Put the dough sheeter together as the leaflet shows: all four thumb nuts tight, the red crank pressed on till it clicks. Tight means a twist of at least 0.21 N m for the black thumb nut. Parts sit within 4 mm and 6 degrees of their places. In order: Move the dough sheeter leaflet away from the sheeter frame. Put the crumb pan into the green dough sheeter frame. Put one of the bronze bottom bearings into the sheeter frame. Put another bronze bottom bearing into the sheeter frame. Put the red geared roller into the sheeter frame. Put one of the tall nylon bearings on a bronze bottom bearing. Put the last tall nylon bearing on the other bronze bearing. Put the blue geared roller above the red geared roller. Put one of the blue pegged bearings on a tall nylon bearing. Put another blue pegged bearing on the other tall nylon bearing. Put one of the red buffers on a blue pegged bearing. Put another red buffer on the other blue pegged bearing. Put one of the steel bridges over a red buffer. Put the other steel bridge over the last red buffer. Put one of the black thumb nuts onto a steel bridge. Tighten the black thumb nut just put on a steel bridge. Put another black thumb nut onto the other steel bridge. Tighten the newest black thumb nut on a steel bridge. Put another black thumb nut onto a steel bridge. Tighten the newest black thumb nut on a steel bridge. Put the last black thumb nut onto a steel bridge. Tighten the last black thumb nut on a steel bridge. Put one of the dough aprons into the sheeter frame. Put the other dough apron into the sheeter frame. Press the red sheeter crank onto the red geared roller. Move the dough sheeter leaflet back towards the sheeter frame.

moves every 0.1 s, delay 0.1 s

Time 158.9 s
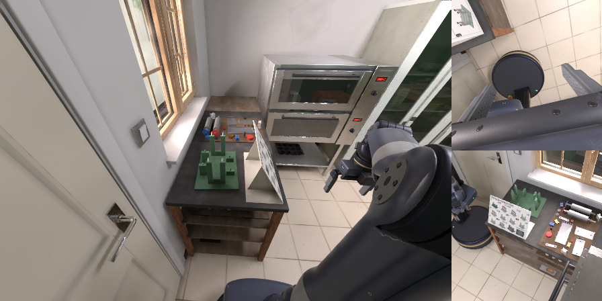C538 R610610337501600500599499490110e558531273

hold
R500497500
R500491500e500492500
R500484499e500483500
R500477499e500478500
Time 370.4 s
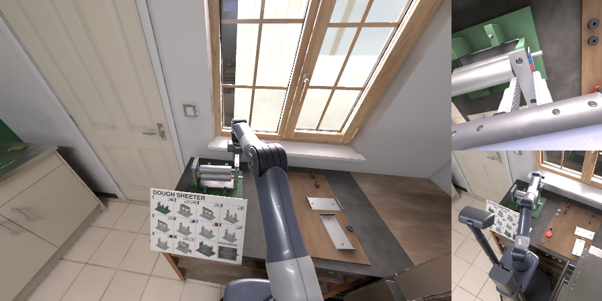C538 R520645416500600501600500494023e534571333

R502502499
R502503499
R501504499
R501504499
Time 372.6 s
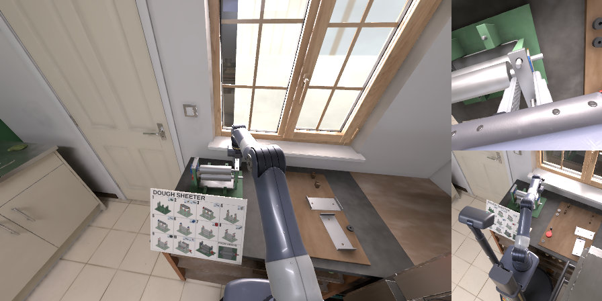C538 R521653416501600501600499494023e533574335

hold
hold
hold
hold
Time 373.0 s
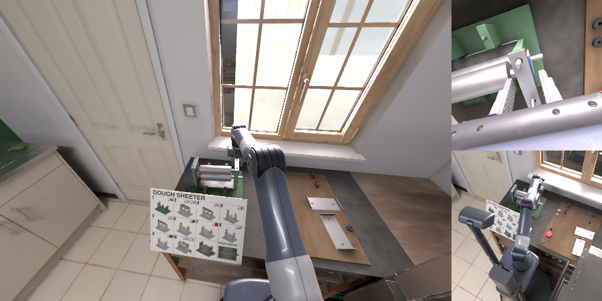C538 R521653416501600501600499494040e533574335

hold
R501497498
R501493498
R502487499
R504479500500498500500
R510478502500495500500
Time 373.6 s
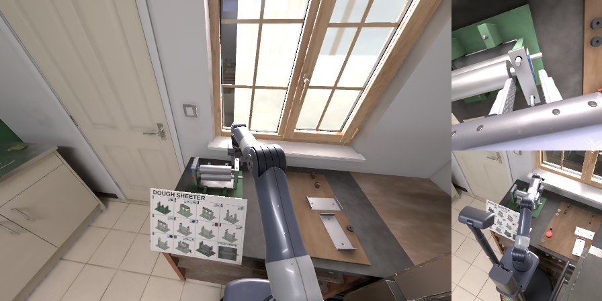C538 R521649416501600500600499494040e534572334

R520489504500491501500
R532506505500486501500
R542524506500482500500
R548536505500479500500
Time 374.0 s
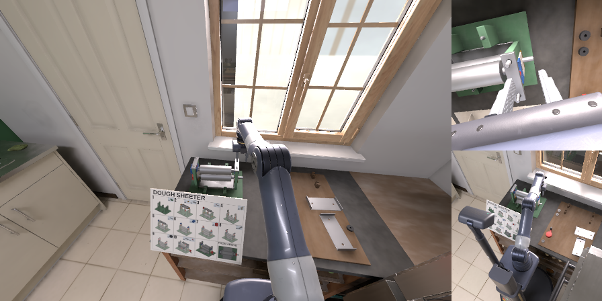C538 R532648419500600501599500511040e540574336

R551541503500477500500
R552542501501477500500
R551542498501477500500
R549541496500478500500
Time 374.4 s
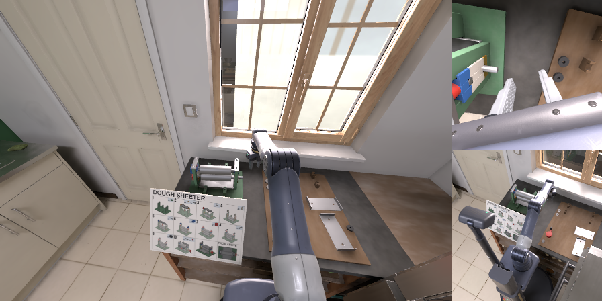C538 R554666420500600500590500544040e551582340

R544537495500480500500
R537530495501483500500
R526520495501488500500
R515511497500494500500
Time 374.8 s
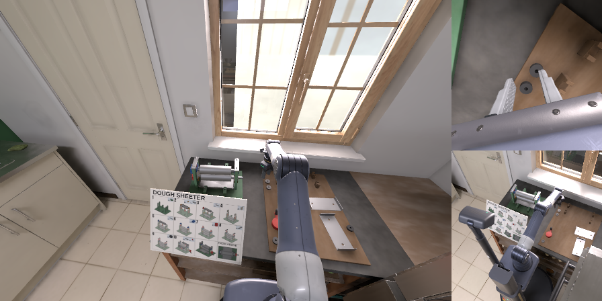C538 R571681418500600500574500567040e560589342

R506504498500498499500
hold
hold
hold
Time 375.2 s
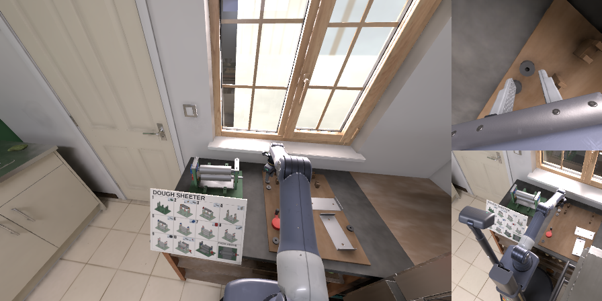C538 R574683418500600500572499570040e560589342

hold
hold
R499500500
hold
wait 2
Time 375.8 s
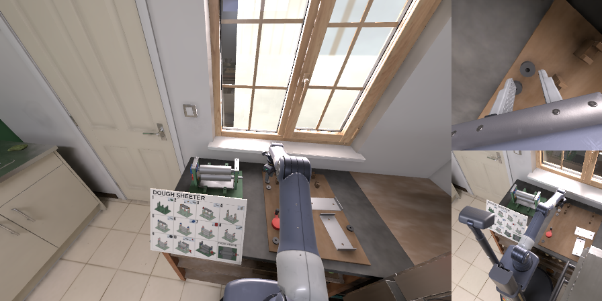C538 R574684418501600500572499570040e560590342

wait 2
R500502500
R500507501500499500500
R500513501
R500517501
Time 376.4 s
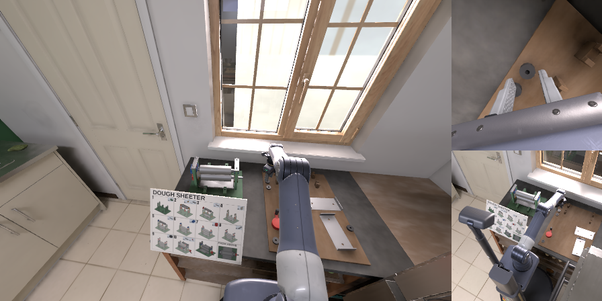C538 R574687419501600500571499570040e560593343

R500518501
R500516500
R500511499
R500507499
